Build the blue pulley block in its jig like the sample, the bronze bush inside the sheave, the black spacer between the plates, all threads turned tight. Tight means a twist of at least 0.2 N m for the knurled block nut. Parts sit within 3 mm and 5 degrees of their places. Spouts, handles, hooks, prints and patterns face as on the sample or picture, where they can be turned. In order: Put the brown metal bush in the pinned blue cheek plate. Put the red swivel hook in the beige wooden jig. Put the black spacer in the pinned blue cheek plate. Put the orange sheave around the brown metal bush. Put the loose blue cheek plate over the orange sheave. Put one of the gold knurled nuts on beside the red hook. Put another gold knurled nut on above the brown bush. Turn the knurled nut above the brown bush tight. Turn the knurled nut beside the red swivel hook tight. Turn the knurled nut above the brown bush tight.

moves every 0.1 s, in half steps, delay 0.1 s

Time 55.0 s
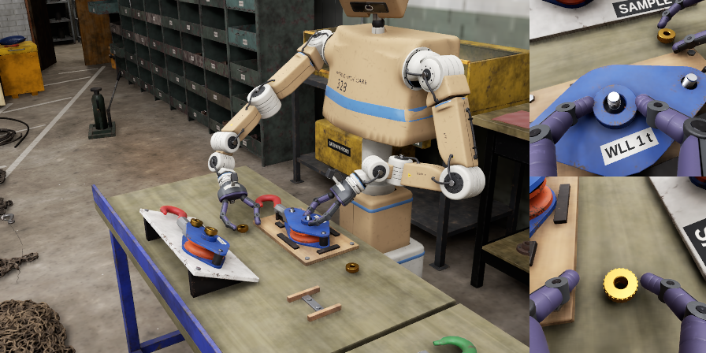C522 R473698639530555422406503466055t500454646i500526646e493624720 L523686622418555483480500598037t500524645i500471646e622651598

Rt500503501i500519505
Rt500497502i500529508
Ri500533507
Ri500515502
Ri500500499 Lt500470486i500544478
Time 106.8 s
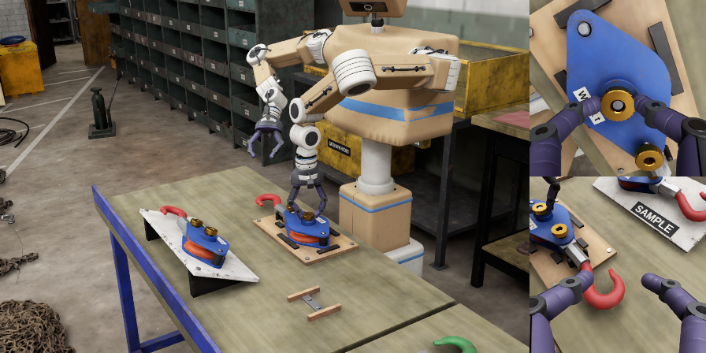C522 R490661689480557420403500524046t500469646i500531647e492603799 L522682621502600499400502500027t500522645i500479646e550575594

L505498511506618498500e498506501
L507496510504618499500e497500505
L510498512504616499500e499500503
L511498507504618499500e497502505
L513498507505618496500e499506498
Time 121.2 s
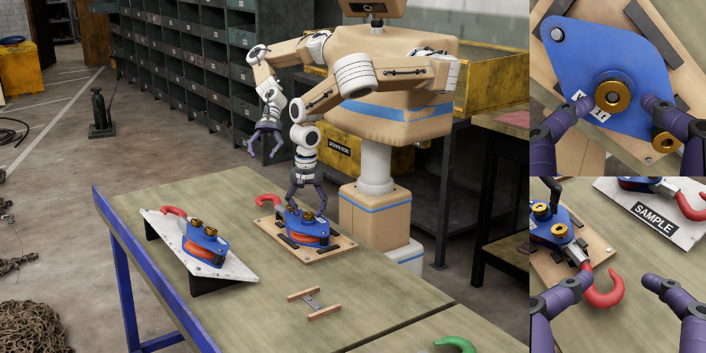C522 R490661689480557420403500524046t500469646i500531647e491603799 L522682623501600502402501521043t500530646i500470647e551577591

L504498499497394499500
L504498501497388499500e503520495
L502498499499388496500
L504498499499386496500
L502498499499386498500
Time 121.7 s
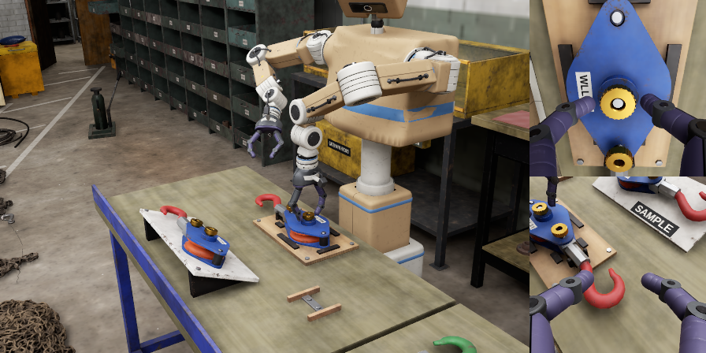C522 R490661689480557420403500524046t500469646i500531647e492604799 L522682621502600502420502440043t500530646i500470647e553582588

L504498499497388499500
L504498499497388499500e501518496
L502498499497390499500
L503498501499386498500
L504496501499388498500e503512497
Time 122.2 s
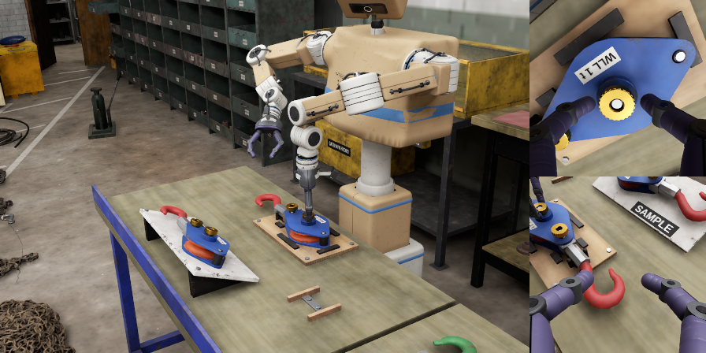C522 R490661689480557420403500524046t500469646i500531647e491604799 L522682621501600502507501400043t500530646i500470647e554587586

L504498499499386498500e500500500
L502498499497388499500
L502498499497388499500e499498503
L502498499499386498500
L504498499499388498500e503508497
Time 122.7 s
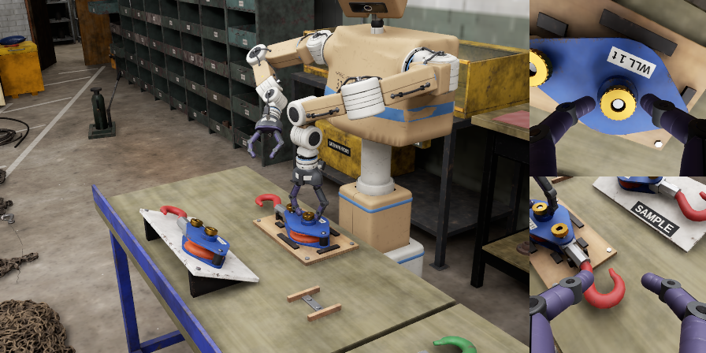C522 R490661689480557420403500524046t500469646i500531647e492604799 L522682621501600502587500451043t500530646i500470647e554589586

L504498499499394498500
L504496499499432498500
L502496499499472498500
L503498501
hold
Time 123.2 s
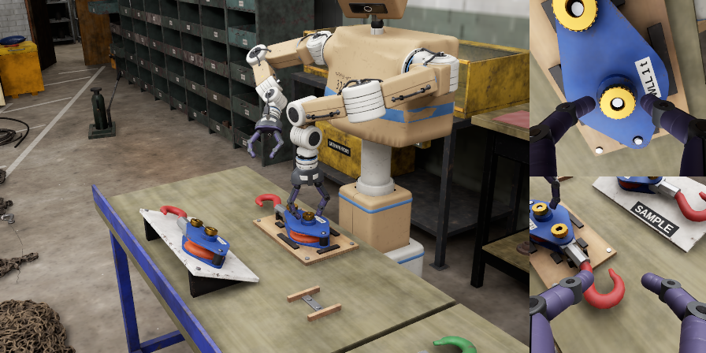C522 R490661689480557420403500524046t500469646i500531647e491604799 L522682621502600502598498519043t500530646i500470647e555591585

Lt500495500i500505500
hold
Lt500495500i500505500
Lt500495500i500505500
Lt500495500i500505500
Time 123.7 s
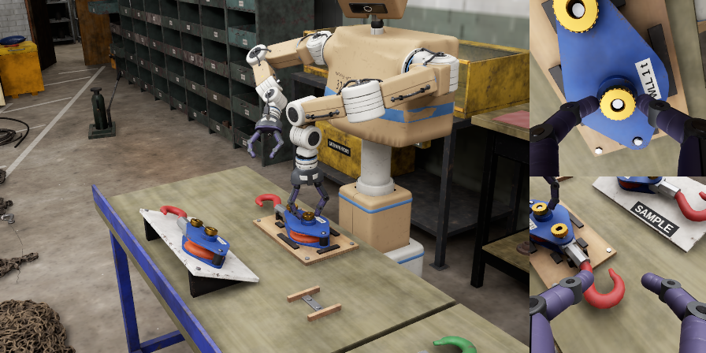C522 R490661689480557420403500524046t500469646i500531647e491604799 L522682621502600502598498518034t500525646i500475647e555591585

Lt500499500i500506500
L502498499501506502500t500491497i500514495
L502500499501544502500t500481492i500528487
L504500501501586502500t500472487i500538479
L504498501501608502500i500537481e494478508
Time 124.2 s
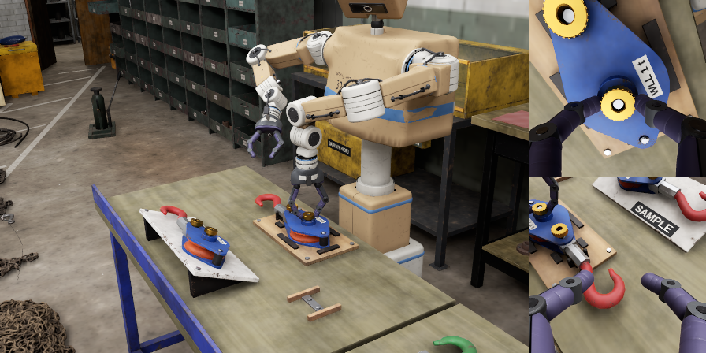C522 R490661689480557420403500524046t500469646i500531647e491604799 L522682622502600502600498499028t500523646i500479646e555591585

L504498499503614501500i500537481
L501498496501616504500
L499498490501614504500
L493496485501614504500e494472506
L486496483501614504500e492470509
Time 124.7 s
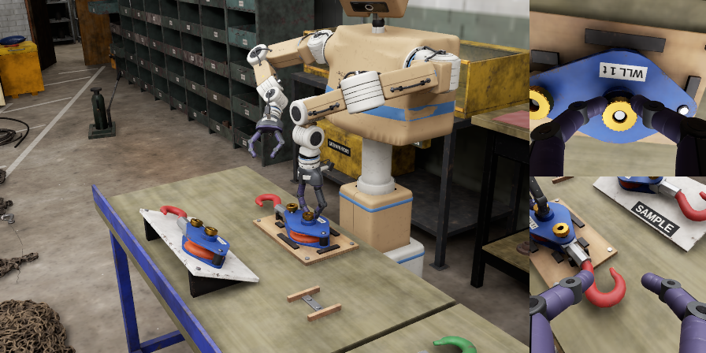C522 R491660690480557420403500524046t500469646i500531647e491603798 L525682623503600503554501416017t500518644i500484645e554587587

L479494486502614506500e493472511
L474494489502614508500t500481491i500528484e492472515
L467492496503614510500i500524486
L465490501503614510500t500483492i500524486
L463490507505614509500
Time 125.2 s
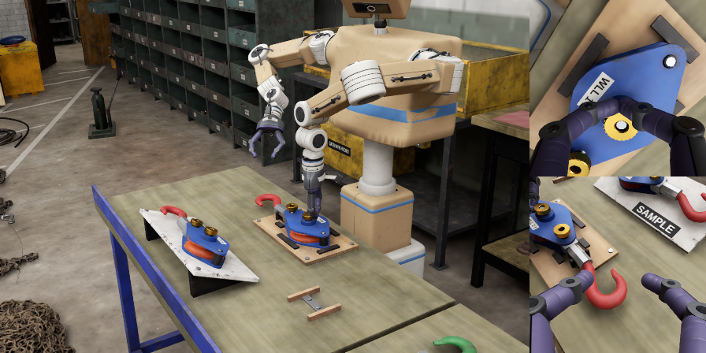C522 R491660689480557420403500524046t500469646i500531647e491604798 L527683620504600501458503409000t500506640i500495640e553581588

L462490514504614507500i500524487
L467490521504614507500t500487493i500525486
L468488525507616508500t500507506i500495505e492488515
L470488530509618508500t500507506i500497504e496498508
L473490536508612506500t500506506e494500508
